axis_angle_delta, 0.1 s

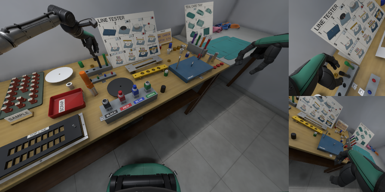R 491 -423 201, 0 0 -100, 98 20 0, 47, tips 15 16 125, 24 77 125, 6 78 125, -9 41 66, -21 39 60. L 743 278 135, 0 0 -100, -100 0 0, 32, tips 15 -23 124, 23 -70 125, 7 -70 125, -10 -40 66, -21 -39 60. Base. Camera 168 -3 426, 63 -2 -78, -3 -100 1

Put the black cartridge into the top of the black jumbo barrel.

right position: 0.0 0.0 0.0; gripper: 4.7; thumb: 0.0 0.0 0.0; index: 0.0 0.0 0.0; middle: 0.0 -0.1 0.0; ring: 0.0 0.0 0.0; little: 0.0 0.0 0.0
left position: 0.0 0.0 -2.1; thumb: 0.0 0.0 0.0; index: 0.0 0.0 0.0; ring: 0.0 0.0 0.0; little: 0.0 0.0 0.0
